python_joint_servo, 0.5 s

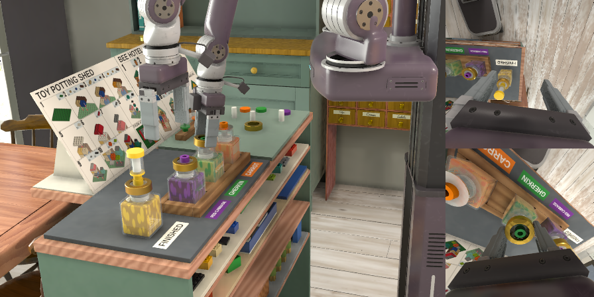R joints -34 45 24 93 -1 10 1, 411 45 998, 11 7 -99, -55 84 0, 56. L joints 30 25 20 95 0 40 -50, 413 393 1155, 1 0 -100, 34 94 0, 94. Torso joints 907. Base. Camera 120 1490 1534, 16 -92 -36, -99 -15 -4
right.servo_j([-0.588, 0.786, 0.417, 1.624, -0.020, 0.177, 0.025])
right.gripper.move(0.056)
left.servo_j([0.526, 0.435, 0.340, 1.662, 0.007, 0.695, -0.878])
left.gripper.move(0.094)
torso.move(0.907)
base.move(0.000, 0.000, 0.000)

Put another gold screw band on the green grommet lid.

right.servo_j([-0.588, 0.884, 0.350, 1.509, -0.001, 0.399, 0.007])
right.gripper.move(0.044)
left.servo_j([0.527, 0.436, 0.340, 1.661, 0.007, 0.695, -0.878])
